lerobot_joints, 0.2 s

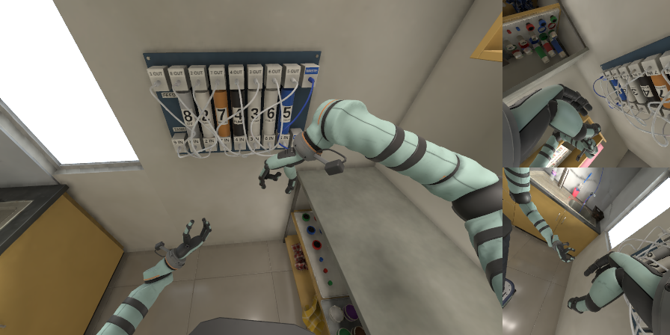R joints 74 49 -48 112 123 -86 24, 393 -33 1194, -8 2 -100, 20 98 0, 32, tips 12 8 104, 13 69 105, 6 37 62. L joints -8 23 -14 90 -37 63 -134, 395 205 1007, 46 -21 86, -42 81 42, 26, tips 13 -20 104, 18 -59 105, 3 -58 105. Torso joints 360. Base. Head 4 38. Camera 98 7 1501, 77 5 -64, 7 -100 0
{"right_j1.pos": 74.0, "right_j2.pos": 49.5, "right_j3.pos": -47.5, "right_j4.pos": 111.7, "right_j5.pos": 122.5, "right_j6.pos": -85.6, "right_j7.pos": 23.5, "right_grip.pos": 40, "right_thumb_x.pos": 12.5, "right_thumb_y.pos": 8.5, "right_thumb_z.pos": 104.4, "right_index_x.pos": 12.7, "right_index_y.pos": 69.1, "right_index_z.pos": 105.2, "right_middle_x.pos": 5.6, "right_middle_y.pos": 37.0, "right_middle_z.pos": 62.2, "left_j1.pos": -8.3, "left_j2.pos": 23.1, "left_j3.pos": -13.9, "left_j4.pos": 90.1, "left_j5.pos": -37.4, "left_j6.pos": 62.9, "left_j7.pos": -134.3, "left_grip.pos": 32, "left_thumb_x.pos": 12.7, "left_thumb_y.pos": -20.1, "left_thumb_z.pos": 104.2, "left_index_x.pos": 17.8, "left_index_y.pos": -58.5, "left_index_z.pos": 105.1, "left_middle_x.pos": 3.4, "left_middle_y.pos": -58.3, "left_middle_z.pos": 105.2, "t1.pos": 360.0, "forward.pos": 0.0, "left.pos": 0.0, "turn_left.pos": 0.0, "pan.pos": 4.0, "tilt.pos": 37.9}

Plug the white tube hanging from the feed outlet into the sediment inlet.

{"right_j1.pos": 74.0, "right_j2.pos": 49.2, "right_j3.pos": -47.6, "right_j4.pos": 110.9, "right_j5.pos": 122.7, "right_j6.pos": -85.7, "right_j7.pos": 23.0, "right_grip.pos": 40, "right_thumb_x.pos": 12.7, "right_thumb_y.pos": 8.6, "right_thumb_z.pos": 104.1, "right_index_x.pos": 12.8, "right_index_y.pos": 69.2, "right_index_z.pos": 105.2, "right_middle_x.pos": 5.6, "right_middle_y.pos": 37.0, "right_middle_z.pos": 62.3, "left_j1.pos": -7.9, "left_j2.pos": 23.0, "left_j3.pos": -13.9, "left_j4.pos": 89.5, "left_j5.pos": -37.4, "left_j6.pos": 62.9, "left_j7.pos": -134.2, "left_grip.pos": 32, "left_thumb_x.pos": 12.8, "left_thumb_y.pos": -19.7, "left_thumb_z.pos": 104.5, "left_index_x.pos": 17.8, "left_index_y.pos": -59.2, "left_index_z.pos": 105.0, "left_middle_x.pos": 3.4, "left_middle_y.pos": -58.2, "left_middle_z.pos": 105.2, "t1.pos": 360.1, "forward.pos": -0.8, "left.pos": -0.1, "turn_left.pos": 0.0, "pan.pos": 4.0, "tilt.pos": 38.0}
